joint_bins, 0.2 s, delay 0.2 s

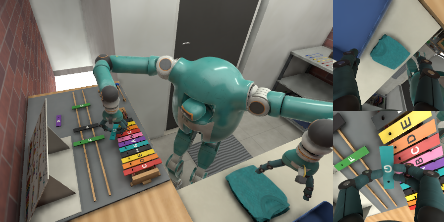R joints 65 81 -43 121 -90 96 114, 395 -303 928, -2 -4 -100, -52 85 -3, 18, tips 0 -19 130, 12 16 131, -12 16 131. L joints 14 107 23 115 -66 101 -55, 339 402 1080, 0 0 -100, 0 -100 0, 126, tips 0 75 145, 12 -74 147, -12 -74 147. Torso joints 453. Base. Camera 853 219 1646, -67 -36 -65, -53 85 8

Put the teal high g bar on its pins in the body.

109 156 135 146 135 105 171 8 128 128 128 128 128 128 128 128 128 128 128 128 128 128 128 128 255 128 128 128 128 128 128 128 128 128 128 128 128 128
